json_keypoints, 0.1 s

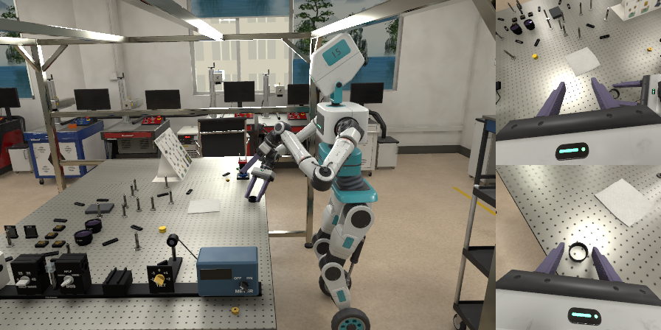R 499 65 19, 42 49 -76, 76 -65 0, 69. L 524 216 233, 65 -17 -74, -25 -97 0, 65. Base. Camera 478 1824 741, 2 -96 -29, -100 -2 -2
{"right": {"points": [448.4, 6.3, 110.5, 465.6, 93.8, 18.6, 532.8, 35.5, 18.8]}, "left": {"points": [446.1, 236.1, 322.1, 513.7, 175.0, 233.3, 534.6, 257.0, 233.1]}, "base": [0.0, 0.0, 0.000]}

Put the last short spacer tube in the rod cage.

{"right": {"points": [449.6, 6.6, 110.5, 475.9, 85.8, 18.7, 523.9, 45.0, 18.8]}, "left": {"points": [446.1, 236.1, 322.1, 513.7, 175.0, 233.2, 534.6, 257.0, 233.0]}, "base": [0.1, 0.0, 0.000]}
